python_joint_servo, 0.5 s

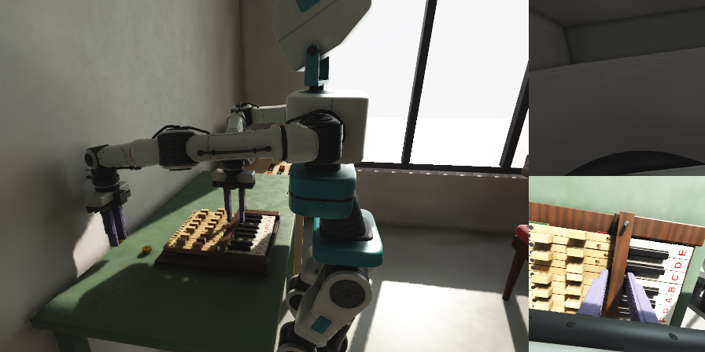R joints 87 4 -98 106 -95 83 12, 313 54 65, 0 0 -100, -100 -2 0, 32. L joints 88 16 -106 38 -79 78 -156, 636 220 51, 1 0 -100, 4 -100 0, 27. Torso joints 357. Base. Camera 48 871 525, 19 -92 -34, -98 -20 -1
right.servo_j([1.513, 0.062, -1.707, 1.847, -1.663, 1.453, 0.201])
right.gripper.move(0.032)
left.servo_j([1.537, 0.279, -1.845, 0.668, -1.371, 1.366, -2.728])
left.gripper.move(0.027)
torso.move(0.357)
base.move(0.000, 0.000, 0.000)

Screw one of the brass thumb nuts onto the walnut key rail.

right.servo_j([1.602, 0.130, -1.605, 1.904, -1.550, 1.533, 0.181])
left.servo_j([1.715, 0.411, -1.913, 1.160, -1.335, 1.368, -2.071])
left.gripper.move(0.019)
